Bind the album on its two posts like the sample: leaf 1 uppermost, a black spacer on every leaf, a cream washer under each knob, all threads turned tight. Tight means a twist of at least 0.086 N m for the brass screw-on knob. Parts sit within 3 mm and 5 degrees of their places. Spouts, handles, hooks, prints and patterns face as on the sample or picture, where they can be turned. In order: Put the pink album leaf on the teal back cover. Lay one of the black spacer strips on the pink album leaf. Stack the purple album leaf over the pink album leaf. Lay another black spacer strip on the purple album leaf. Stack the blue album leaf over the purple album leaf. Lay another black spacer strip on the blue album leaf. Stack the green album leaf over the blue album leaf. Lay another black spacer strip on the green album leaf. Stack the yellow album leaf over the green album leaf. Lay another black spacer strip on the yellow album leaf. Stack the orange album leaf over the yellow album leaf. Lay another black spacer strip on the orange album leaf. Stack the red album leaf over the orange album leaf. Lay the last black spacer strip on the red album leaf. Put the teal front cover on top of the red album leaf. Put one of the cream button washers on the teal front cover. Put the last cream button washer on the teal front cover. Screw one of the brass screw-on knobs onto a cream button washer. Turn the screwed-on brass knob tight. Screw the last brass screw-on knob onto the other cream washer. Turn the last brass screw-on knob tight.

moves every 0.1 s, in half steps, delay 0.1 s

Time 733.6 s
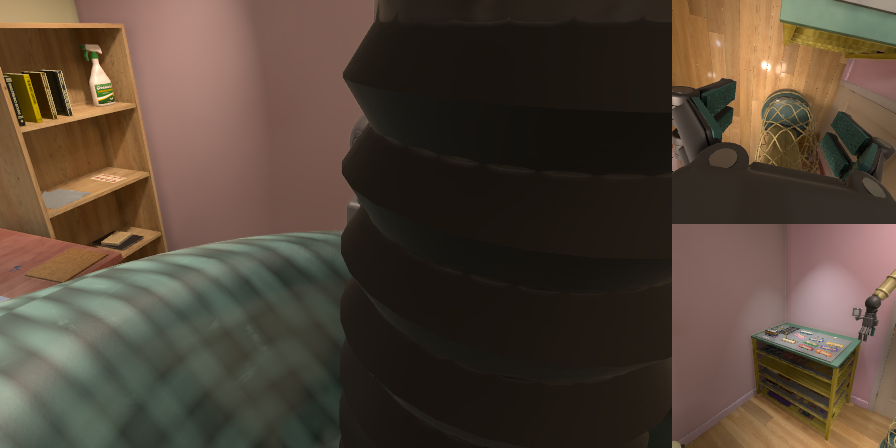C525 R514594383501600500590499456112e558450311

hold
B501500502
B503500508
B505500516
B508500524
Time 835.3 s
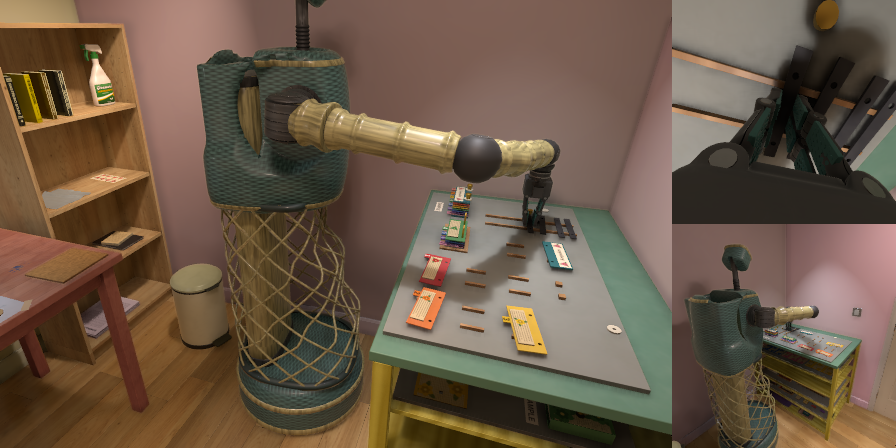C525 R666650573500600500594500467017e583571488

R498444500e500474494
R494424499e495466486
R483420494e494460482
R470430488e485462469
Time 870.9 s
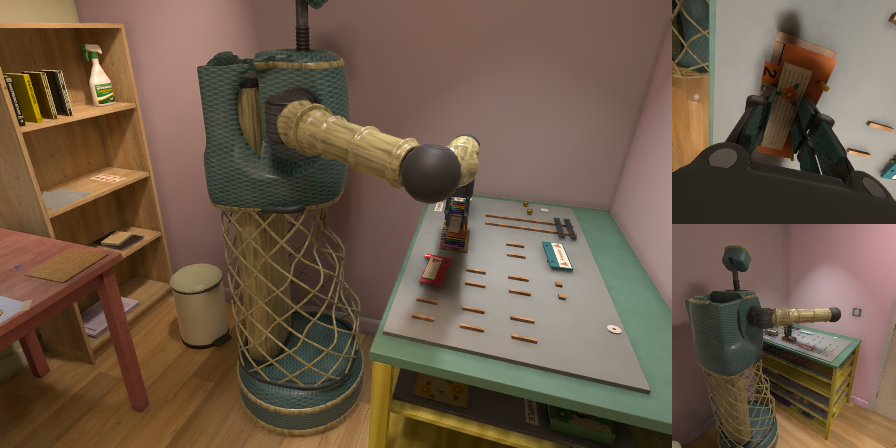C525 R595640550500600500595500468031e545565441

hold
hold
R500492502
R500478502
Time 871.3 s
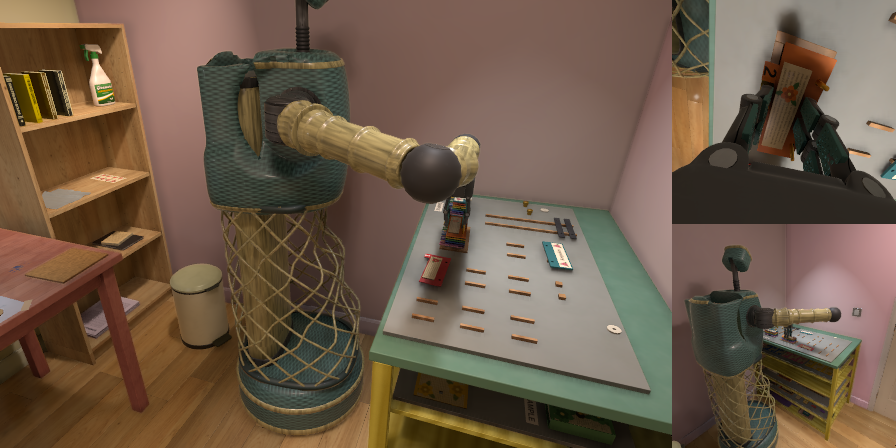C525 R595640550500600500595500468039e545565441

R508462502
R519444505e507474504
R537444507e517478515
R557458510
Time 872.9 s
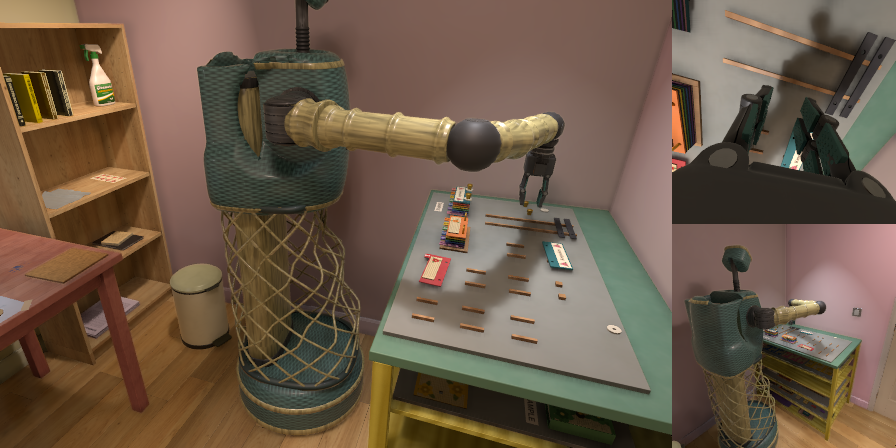C525 R660626560499600500594501467039e576559474

R599516516e544512581
R585530515e536518573
R566548510e526526560
R546564505e516538543
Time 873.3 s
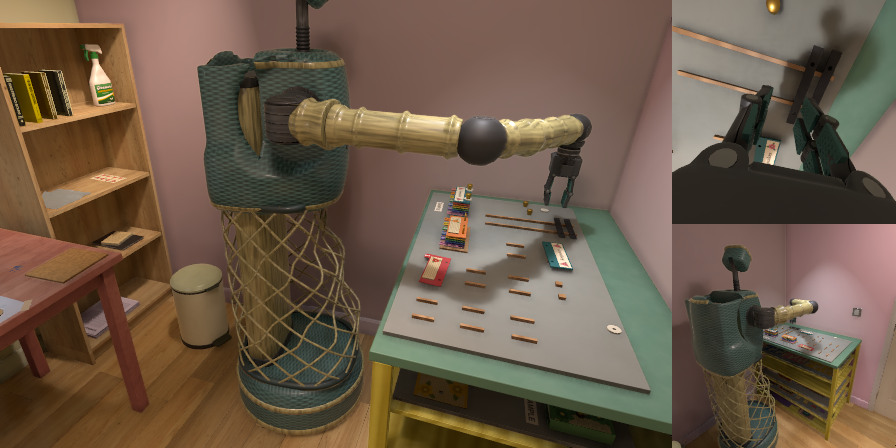C525 R681630564499600500594501466039e585562491

R528562503e508534527
R510554502
R504528499
hold
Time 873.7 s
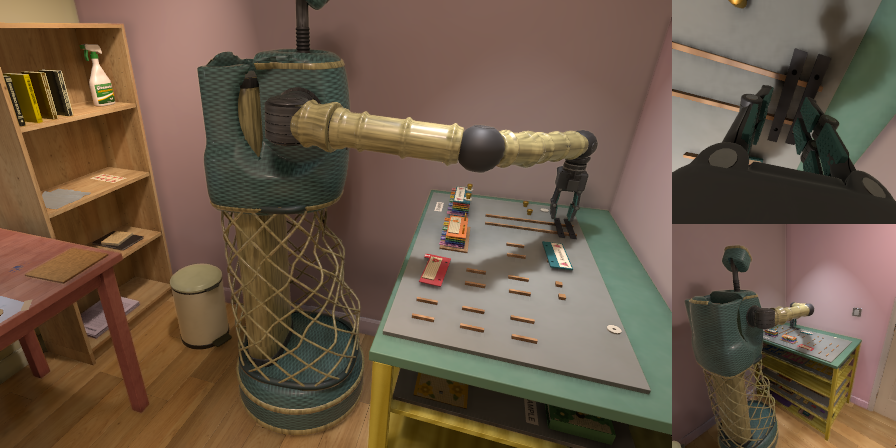C525 R688642565499600500594501466039e588568499

hold
hold
hold
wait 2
R500506500500500500486
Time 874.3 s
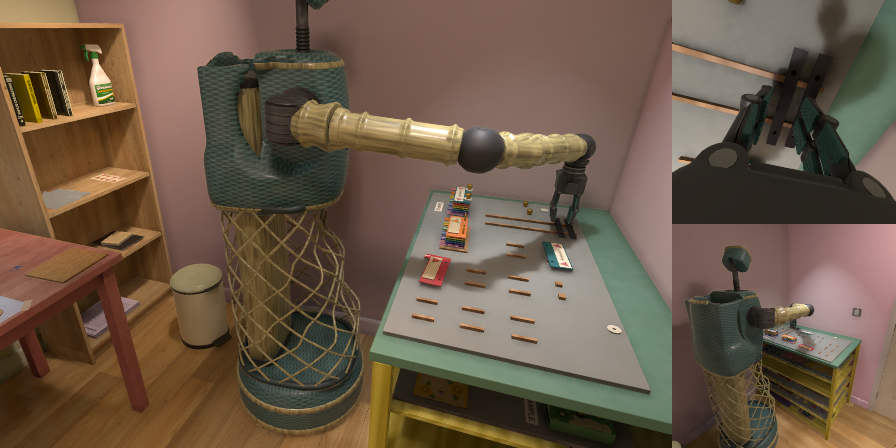C525 R688643565500600500594500466039e588569499

R500514500
R500524502
R500526502
R500522500
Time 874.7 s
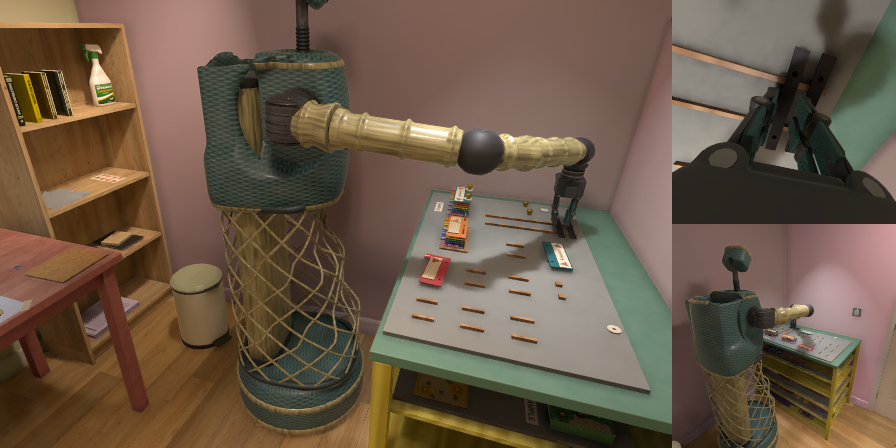C525 R688647565500600500594500466025e588570499

R500516500e500514502
hold
hold
hold
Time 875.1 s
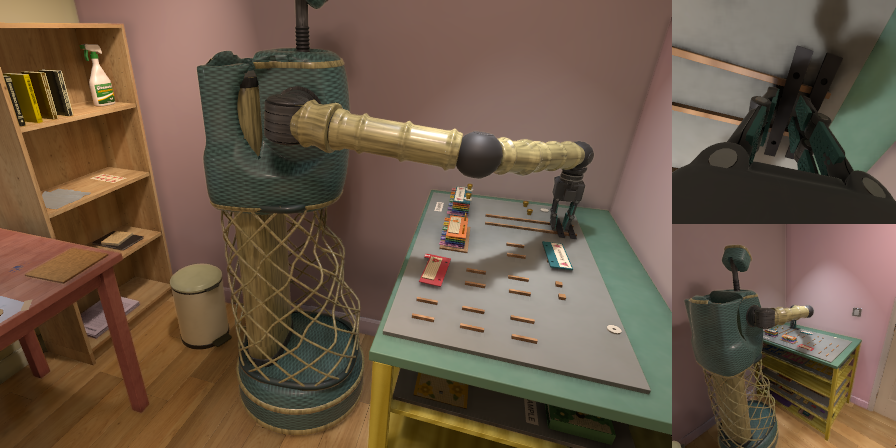C525 R688650565500600500594500466025e588572500

hold
R500504500500502500484
hold
hold
hold
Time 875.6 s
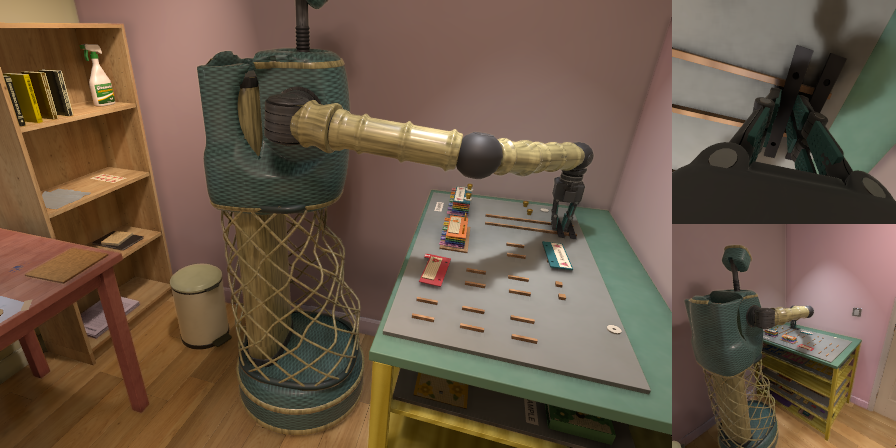C525 R688650565500600500594500465017e588573499

hold
hold
R500484500
R500466500
R498438501e500468492
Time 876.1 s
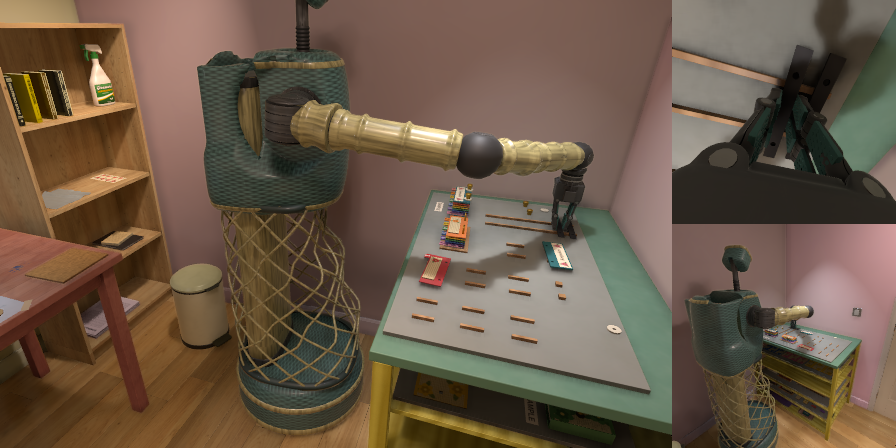C525 R688649565500600500594500465017e588572499

R492418500e498462485
R478416497e492460473
R461430490
R439452489500498502500
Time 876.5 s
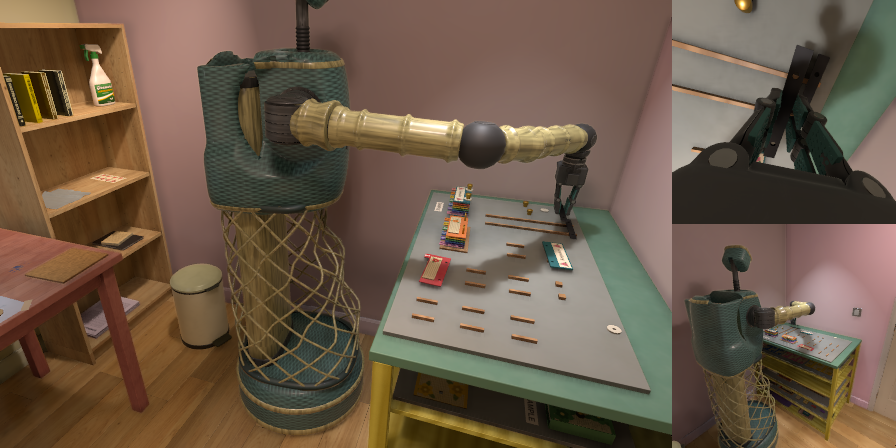C525 R687636564501600500594499465017e587564495

R419470484e468484430
R404486480e458496420
R392498477e454498419
R388500478e450496420
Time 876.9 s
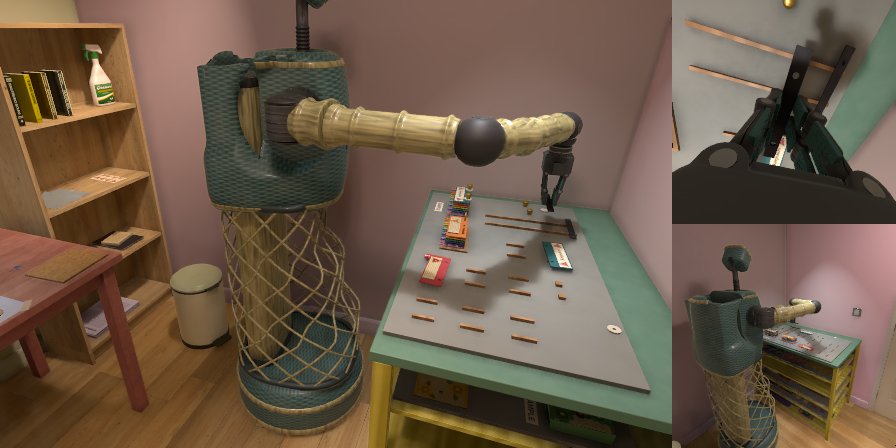C525 R670626561501600500594499466017e579559480

R387502480e450500426
R388502478
R388502478e447498433
R388502478e444502435
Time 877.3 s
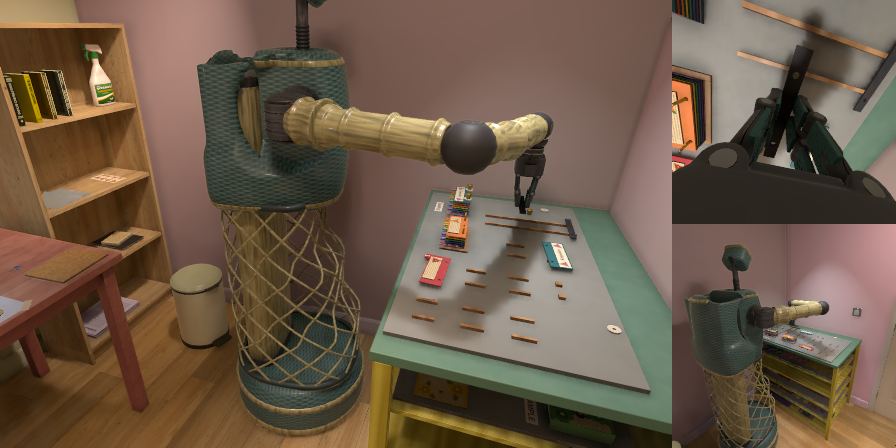C525 R646626556501600500594499466017e568558464

R388502478500498502500e447502441
R390500479e446496445
R389504481e447498450
R396510480e448506454
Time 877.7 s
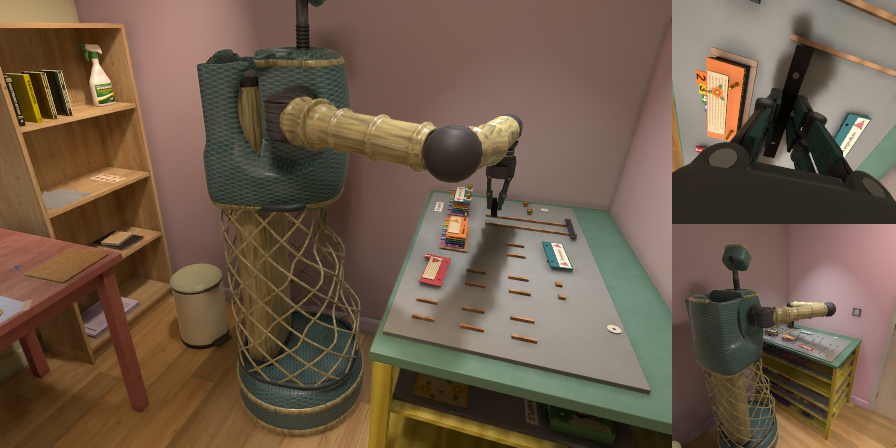C525 R622626551501600499594499467017e556558450

R412514482e451506457
R439524489e469514474
R470522497
R490516500
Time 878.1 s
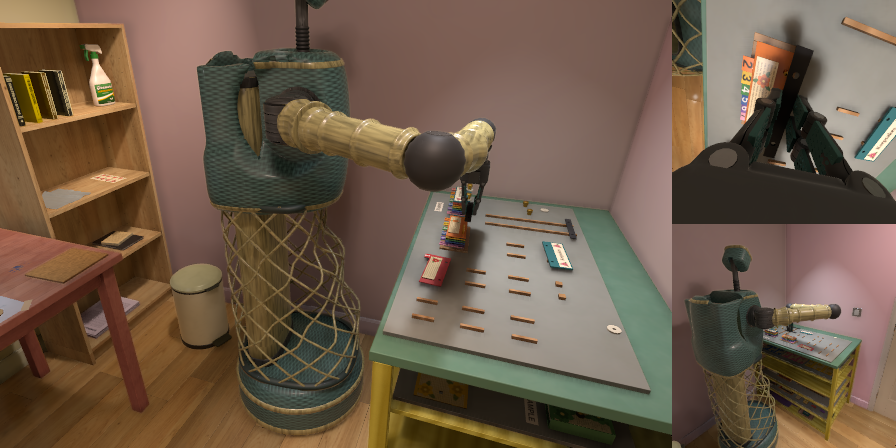C525 R603629548501600500594499467017e546559442

hold
hold
hold
hold
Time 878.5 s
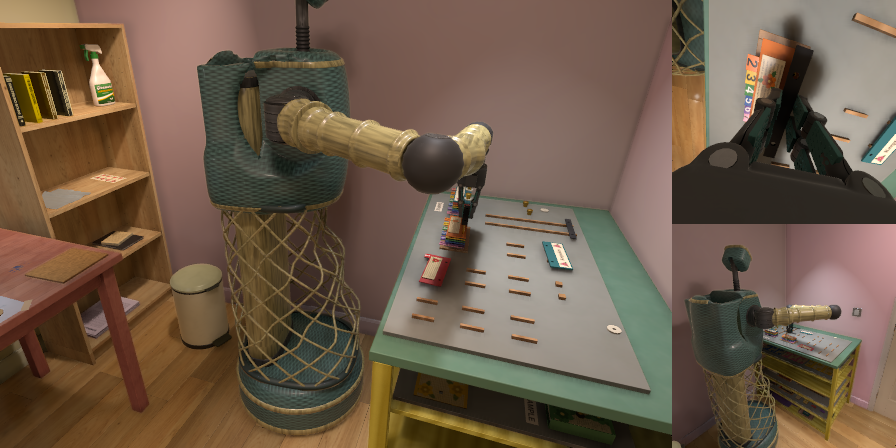C525 R602631547500600500594500467017e546560441

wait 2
R500506500
R500512500500498500500
R500514500
R500516500
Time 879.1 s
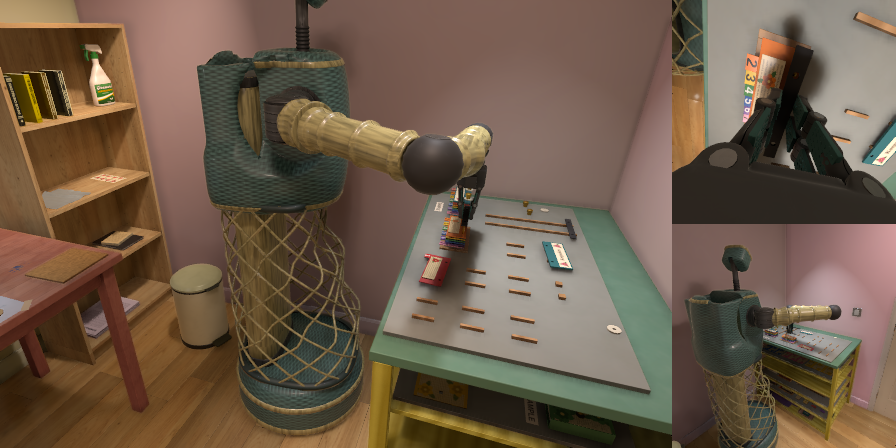C525 R602632547500600500595500468017e546561441

R500522502
R500526502
R500524500e500516500
R500518500e498518500
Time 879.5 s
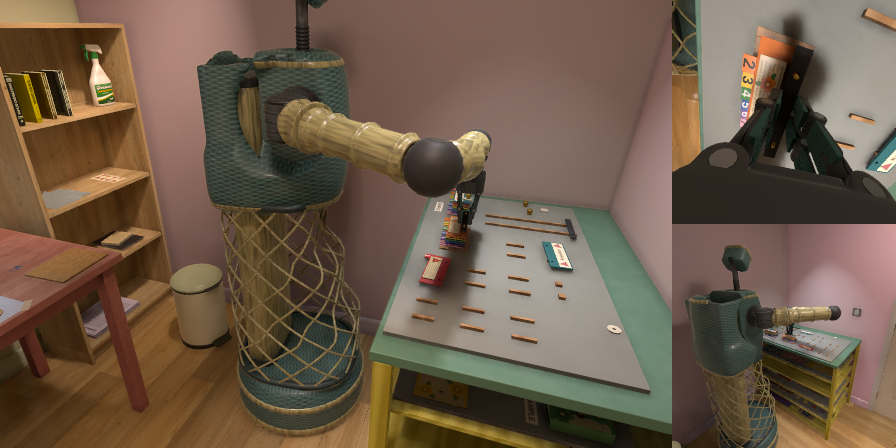C525 R602637547500600500595500468017e546562442

Re498512500
hold
R500504502
hold
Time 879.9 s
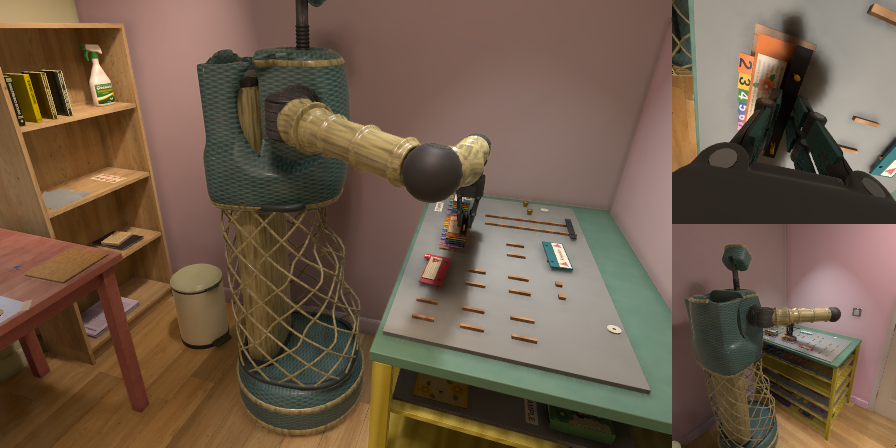C525 R602639547500600500595500468017e546565442

hold
hold
R500498502500500500526
hold
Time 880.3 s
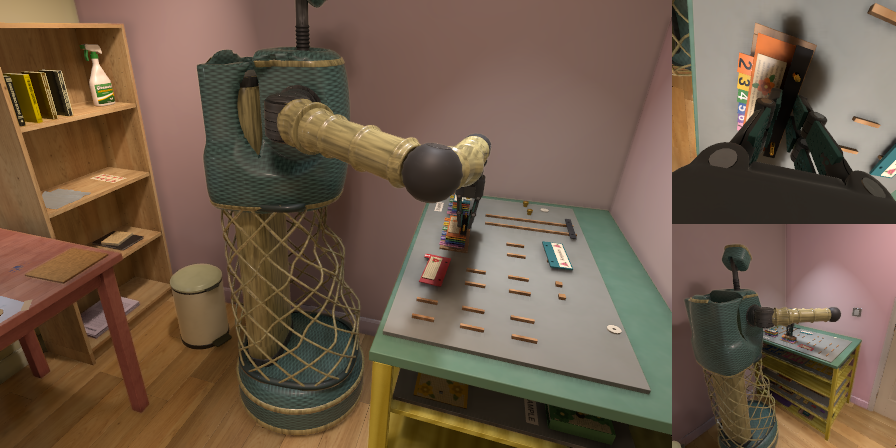C525 R602639547500600500595500468017e546565442

R500500500
hold
hold
hold
R500492500
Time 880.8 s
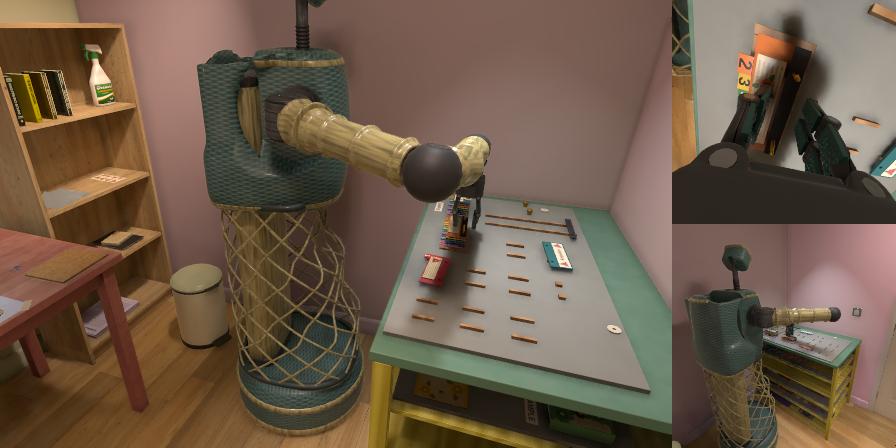C525 R602639547500600500595500468044e546565442

R498478500
R493460494
R486446482e479476485
R474448465e458480469
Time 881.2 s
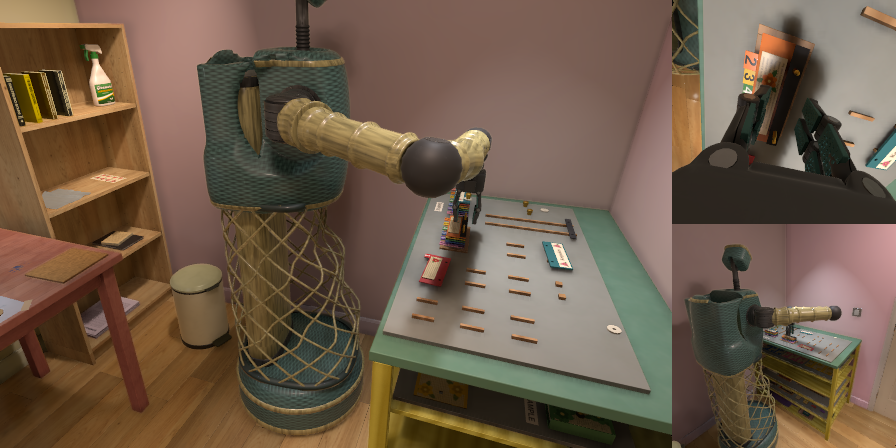C525 R601633546500600500595500468044e545562441

R460462445500502500500e437486455
R449480430500504500500e418492449
R440494417500506502500e401498442
R438500410500506502500e389500442
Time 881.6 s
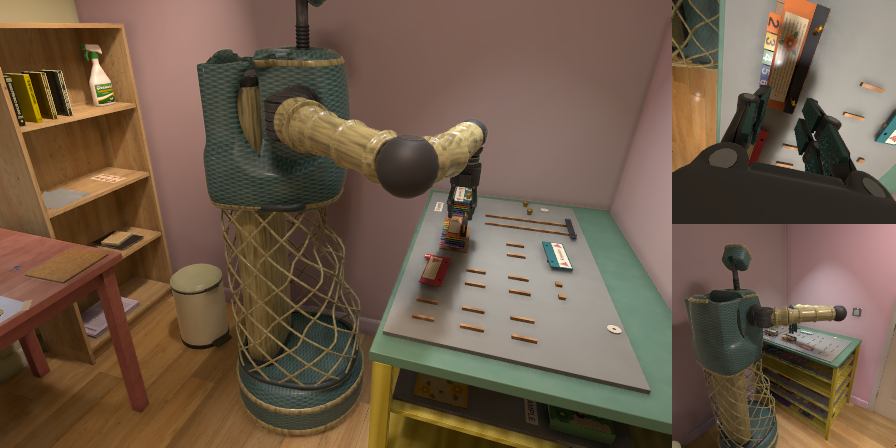C525 R592626533501600500594499466044e532559432

R436500410500504502500e382500446
R436502410500504502500e378502451
R436502410500506500500
R440512417
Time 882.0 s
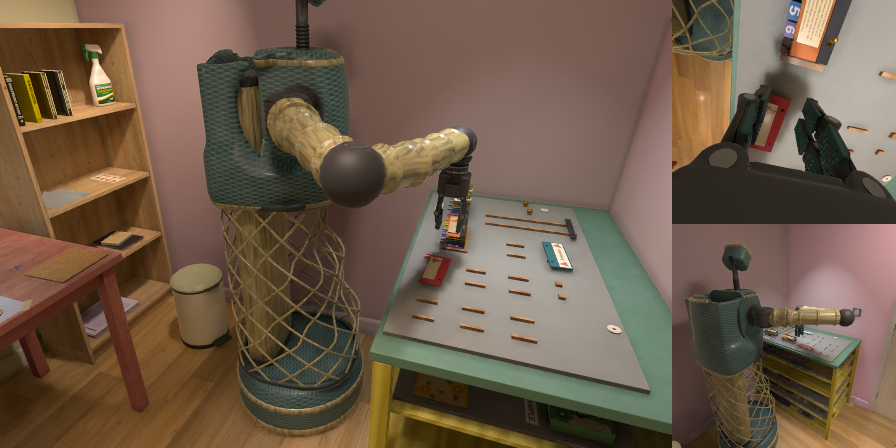C525 R578627513500600500593500462043e506559420

R448526427500504502500
R461546443
R475564461
R484564480498500500500e476524498
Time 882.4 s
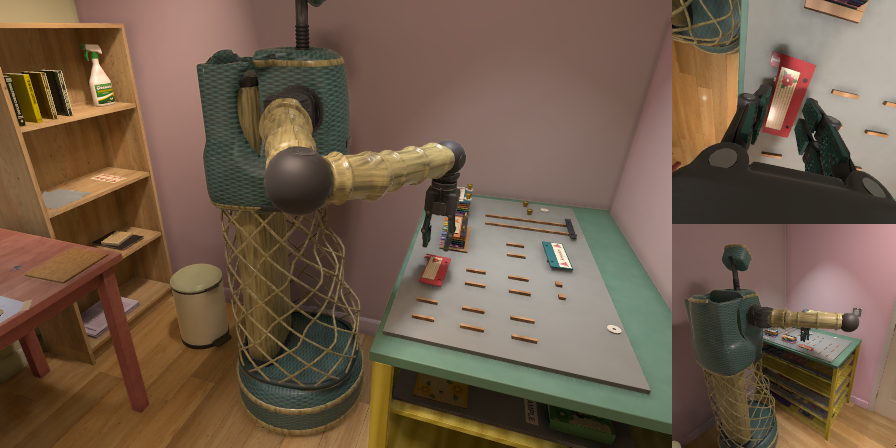C525 R568634499500600501592501460044e483560415

R494548492
R498528500
R500510500
hold
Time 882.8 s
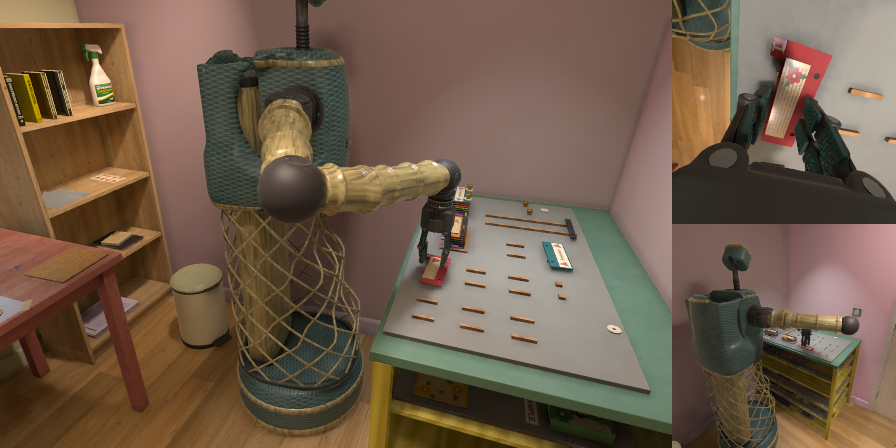C525 R566643497500600500592500460044e480563415

hold
R500500502
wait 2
R501500502
hold
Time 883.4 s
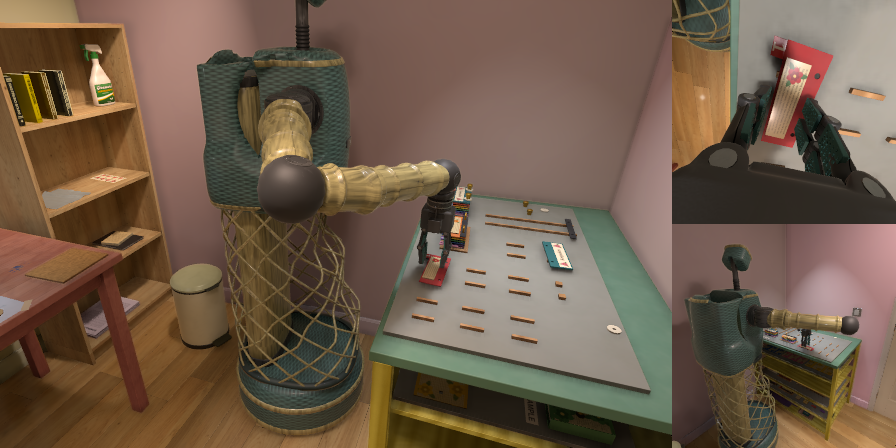C525 R566644497500600500592500460044e480563415

R501500502
hold
hold
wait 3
R501504504500500500495
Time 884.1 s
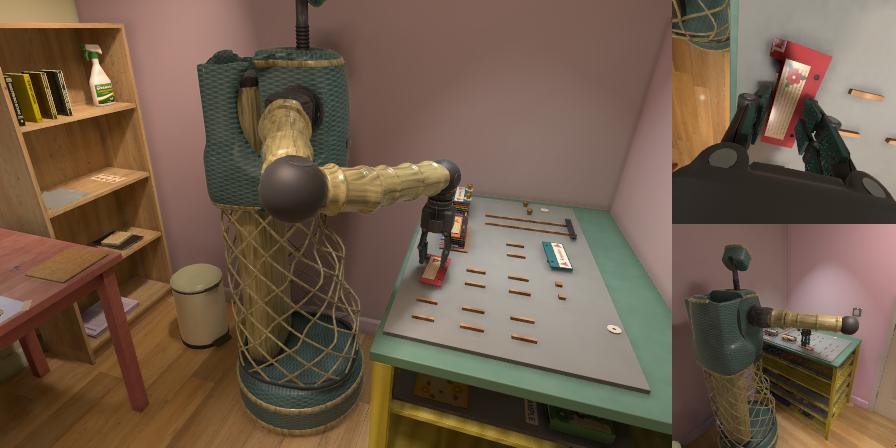C525 R567644497500600500592500460044e481563415

R503510505
R503516505
R503520505
R501518502500502500500
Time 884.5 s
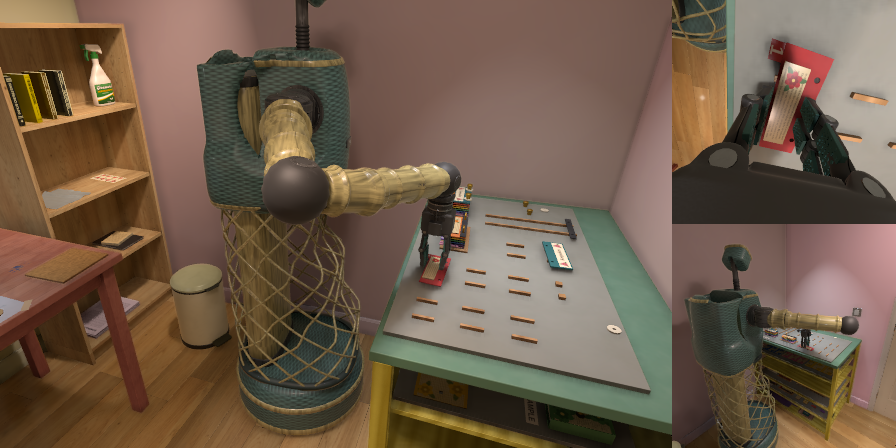C525 R567646498500600500592500460038e482564415

R500514502
R500506502500500500500
hold
hold
R500500500500500500483
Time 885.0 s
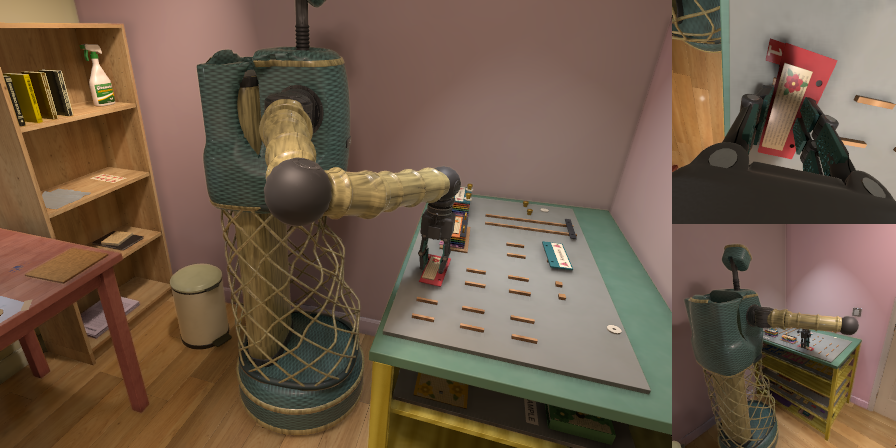C525 R567649498500600500591500460038e483565415

hold
hold
hold
hold
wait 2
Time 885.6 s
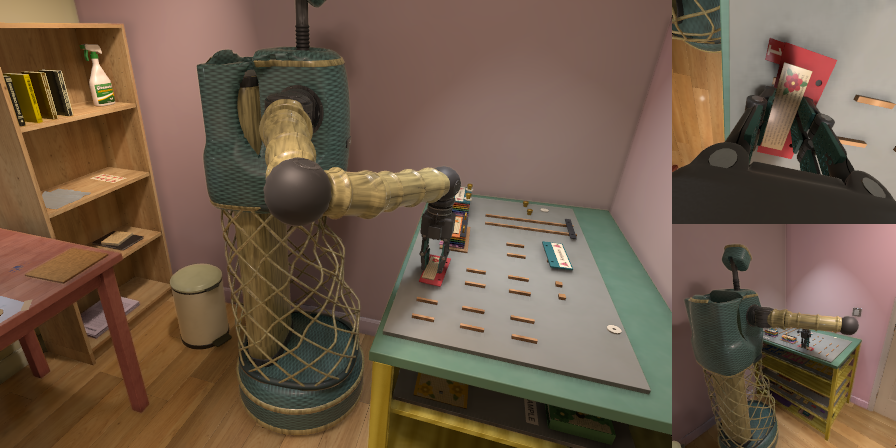C525 R567649498500600500591500460031e483565415

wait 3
R500488502
R500472502
R501446504
R504426507
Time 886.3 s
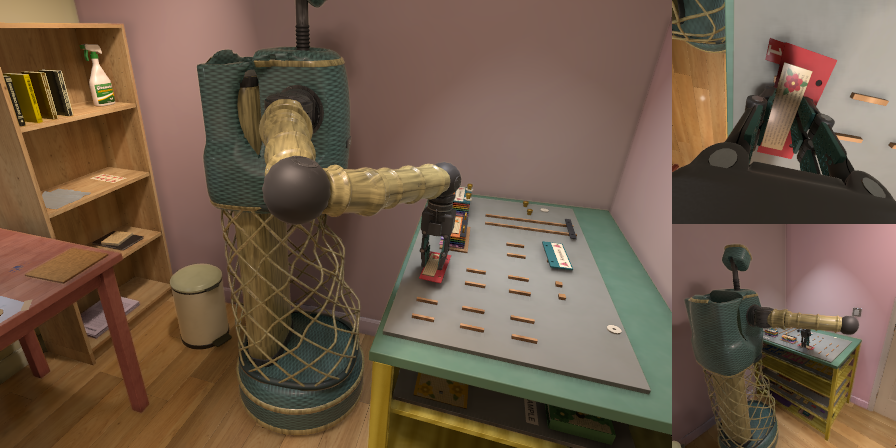C525 R567645498500600500591500460031e482564415

R510424519e512486501
R517434533500498502500
R527452550500496502500
R537468567500496500500
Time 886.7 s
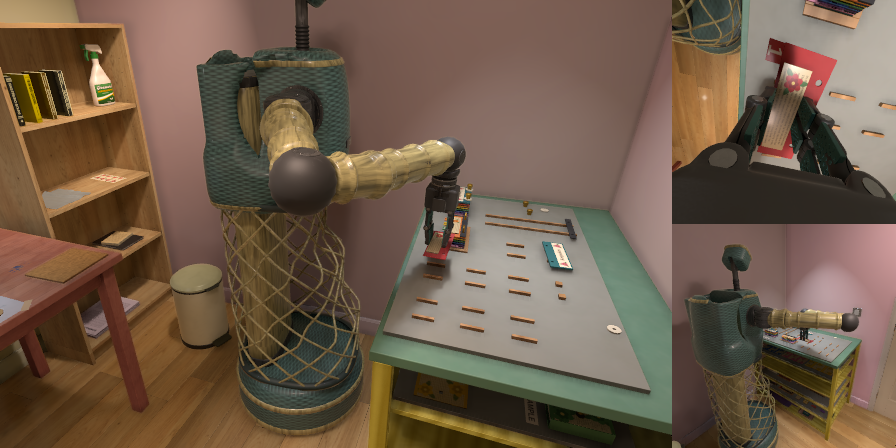C525 R570629503500600500592500460031e485560416

R543484583500496500500
R548494590500496500500e617502533
R551500593500496500500e619508542
R551502595502494500500e616502547
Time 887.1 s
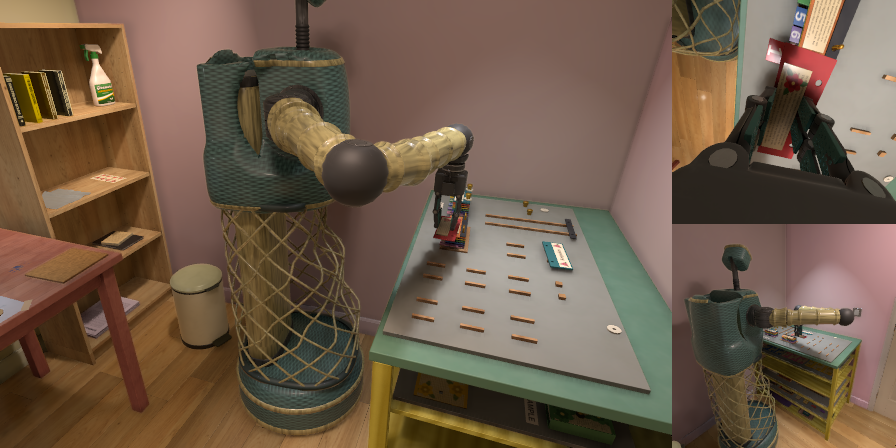C525 R578626518500600499593500463031e507558421

R551500595e613500553
R549498594500496498500e606502555
R546504588e595504557
R541512574500498498500e580504553
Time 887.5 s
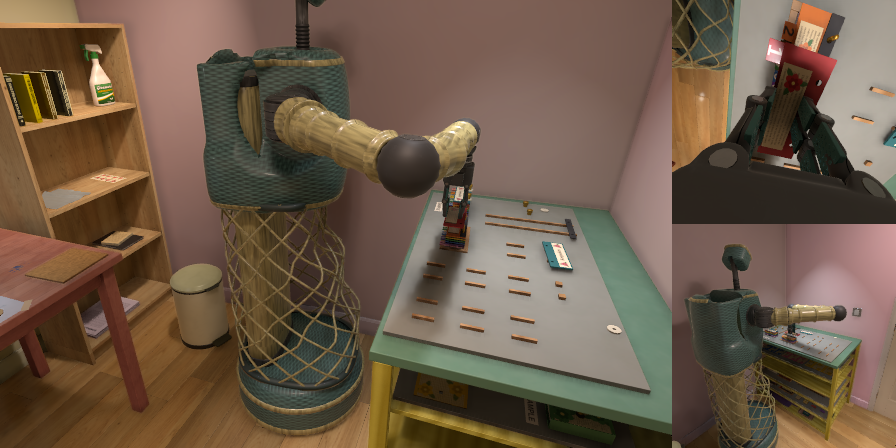C525 R590627541499600499594500466031e532558432

R527516550e551506535
R512518526
R504512509
hold
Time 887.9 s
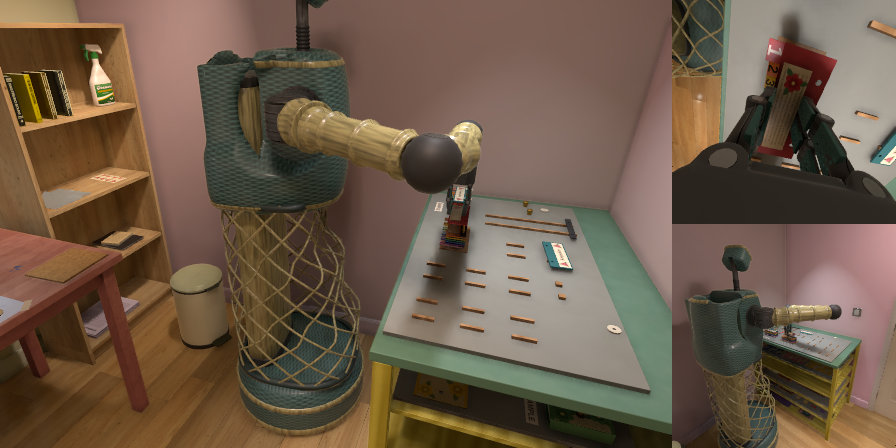C525 R595630550500600500594500467031e545560441

hold
hold
hold
hold
R499498498
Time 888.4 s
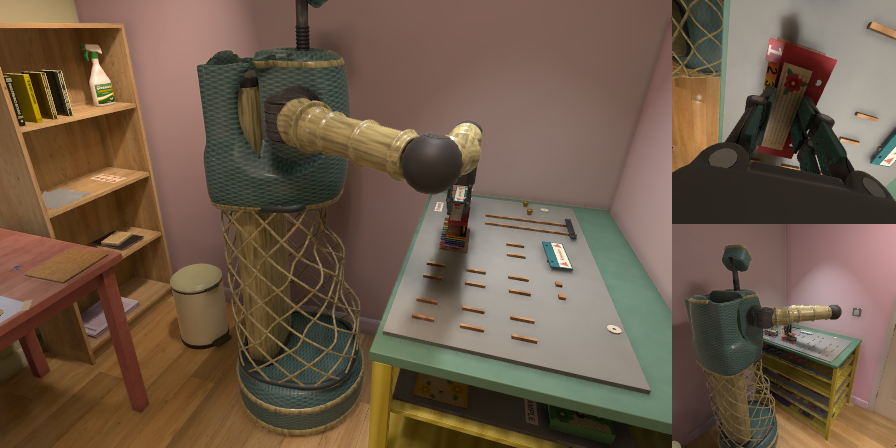C525 R595630550500600500594500467031e545560441

hold
hold
hold
R500506502
R500510502
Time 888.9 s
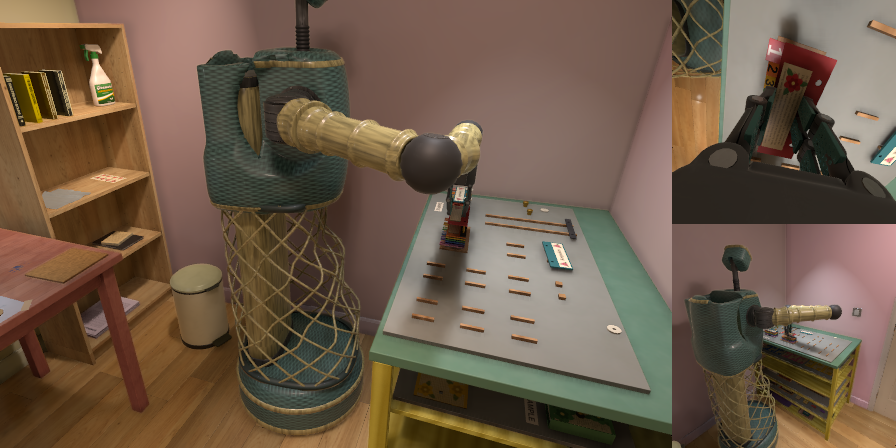C525 R595630550500600500594500467031e545560441

R500514500
R500516500
R500522500e500516500
R500526500e500522502
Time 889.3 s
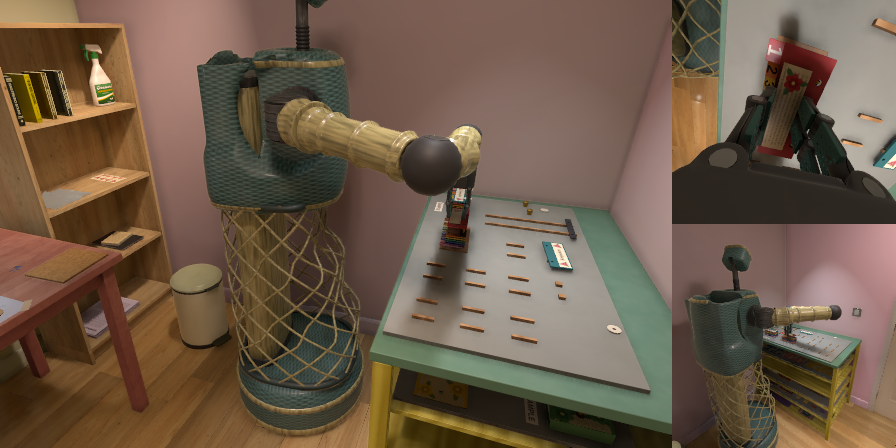C525 R595633550500600500594500467031e545561441

R500524500
R501516502
R500512502
hold
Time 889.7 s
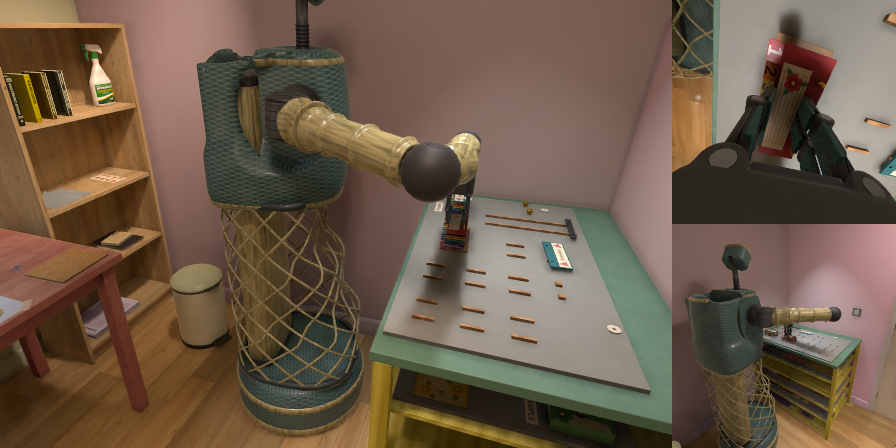C525 R595638550500600500594500467031e545564441

hold
R500498500500500500510
R500500502500500500508
hold
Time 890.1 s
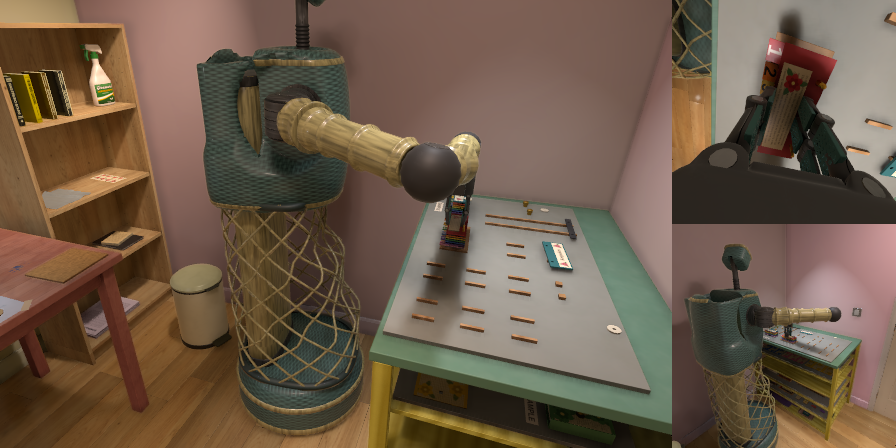C525 R595639550500600500594500467036e545564441

hold
R500496500
R502486500
R504474501
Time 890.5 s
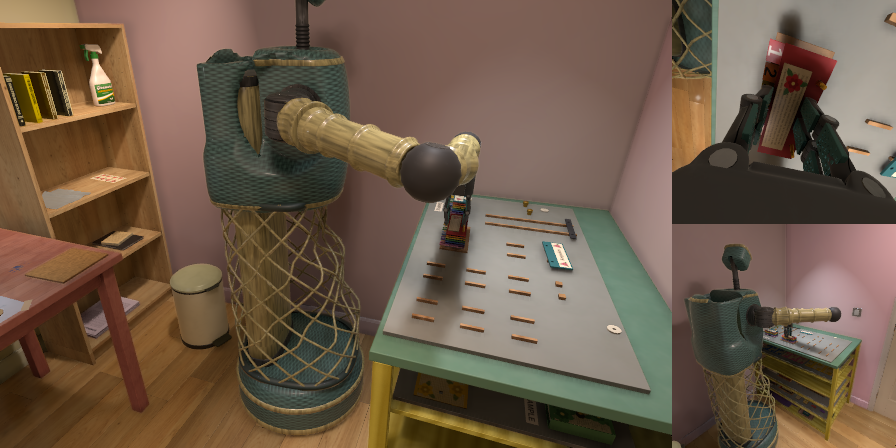C525 R595638550500600500594500467039e545564441

R514458503e504482501
R530448505
R552456507
R572470510e533490525
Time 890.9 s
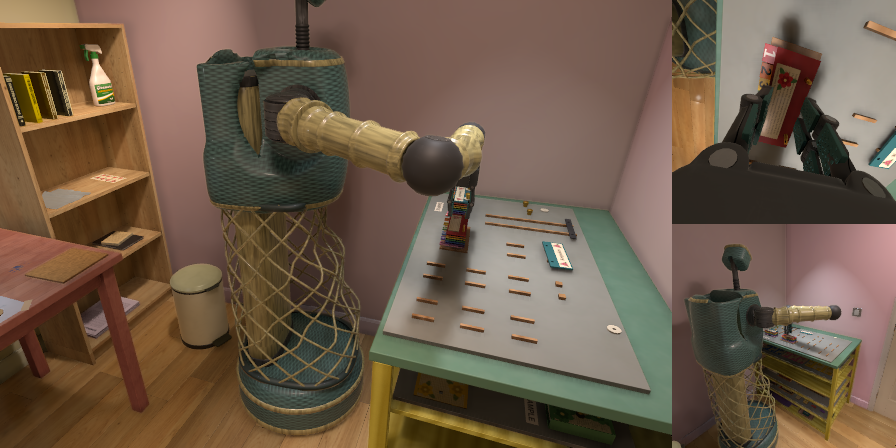C525 R598630550500600500594500467039e546560442

R588488511e541502535
R598496514e547502543
R602498513e549500545
R604500513e548500549
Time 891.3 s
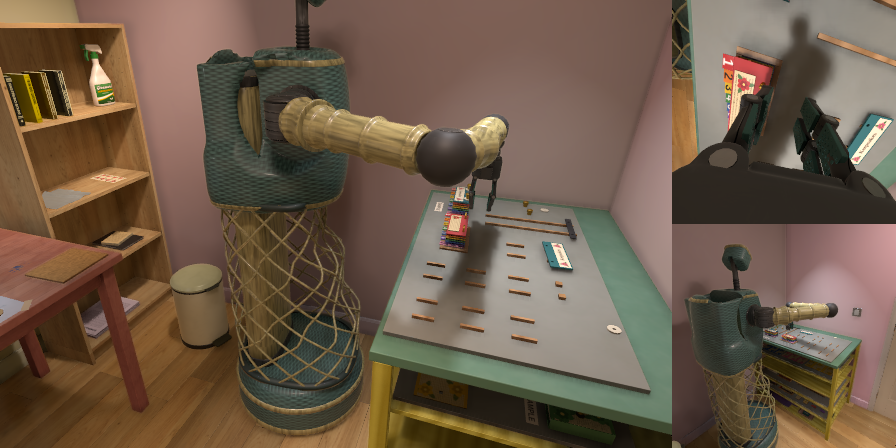C525 R617626552499600500594501467039e555559449

R604500513e549502551
R604500513e547502553
R604500513e546500555
R604500513e546500557
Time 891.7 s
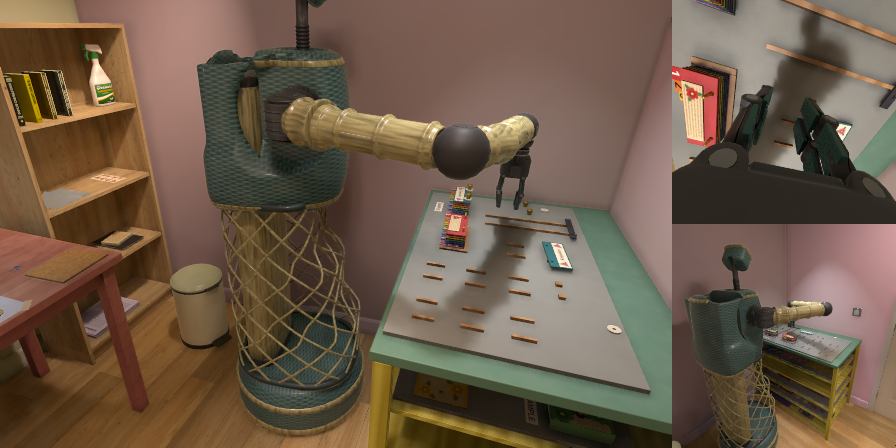C525 R639626555499600500594501467039e565559460

R604500513e545502561
R604502513e545504567
R604502513e544506571
R604502513e543504575
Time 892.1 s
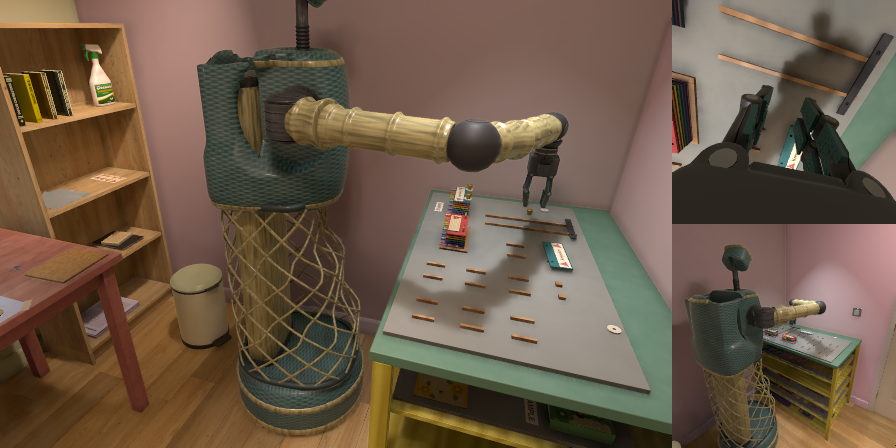C525 R662626558499600500594501467039e576559474

R602504513
R600510512
R588524511e535522583
R570542509
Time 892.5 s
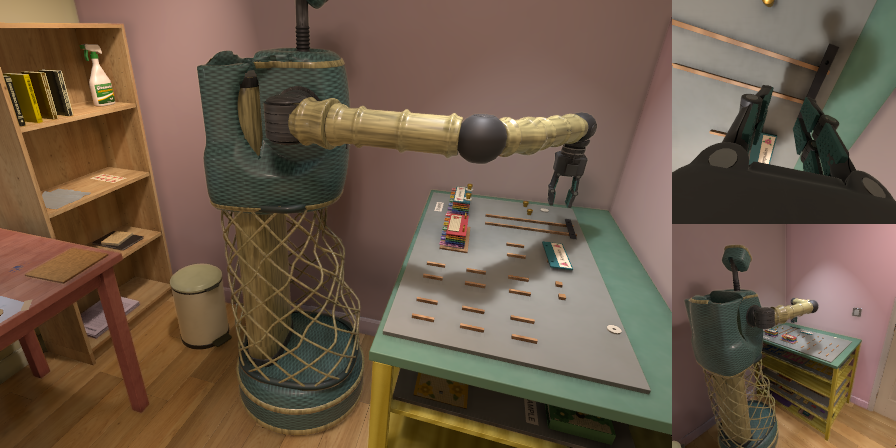C525 R681627561499600500594501467039e585560492

R548560506
R531568501
R516556500e503534519
R506538500
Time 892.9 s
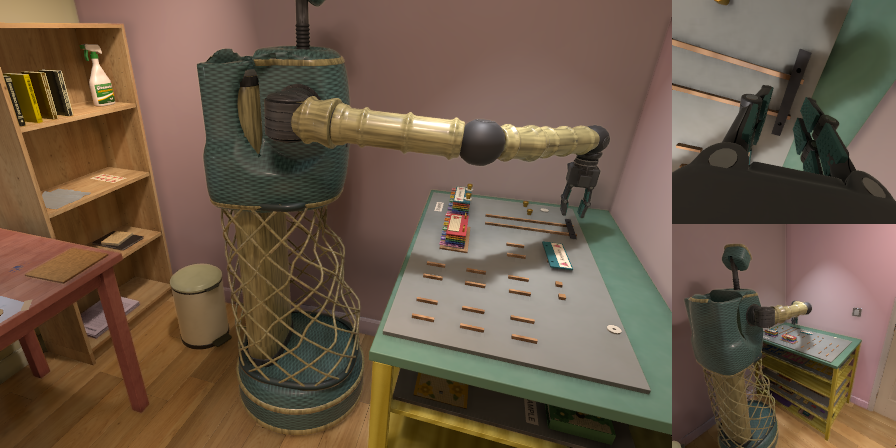C525 R695638562499600500594501467039e590567505

R500518500
hold
hold
R500500500
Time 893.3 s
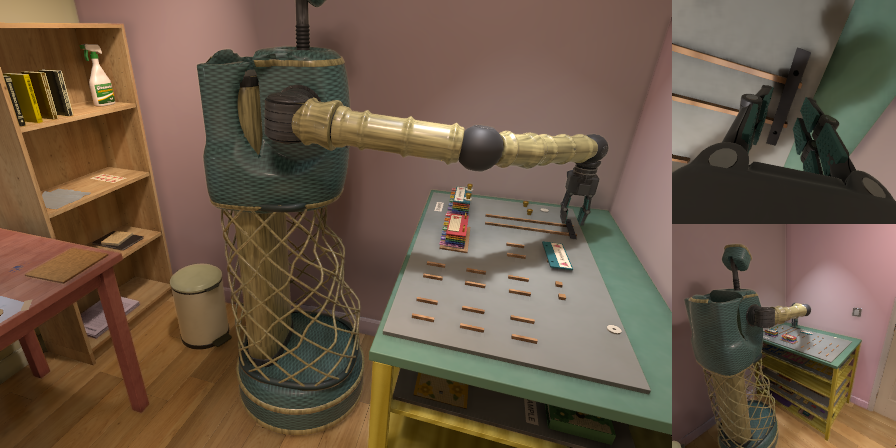C525 R696643562500600500594500467039e590570506

hold
hold
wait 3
R502506500500500500486
R502512500
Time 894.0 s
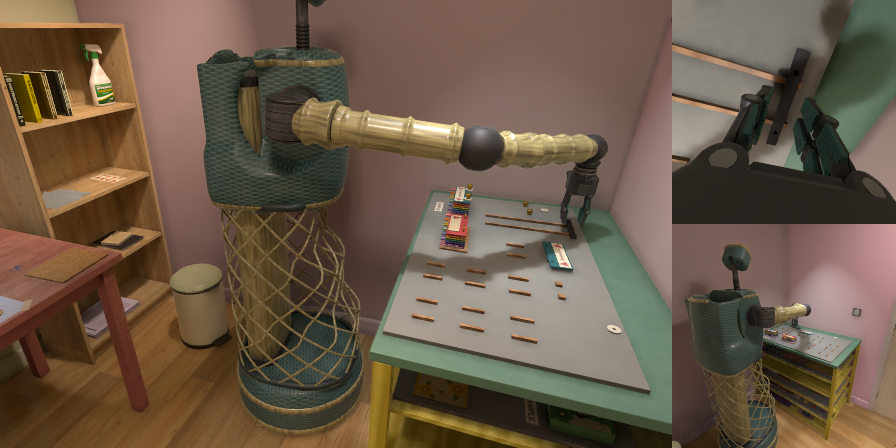C525 R696644562500600500594500467039e590570506

R501522502500502500500
R501526502500504500500
R500524500
R500516500
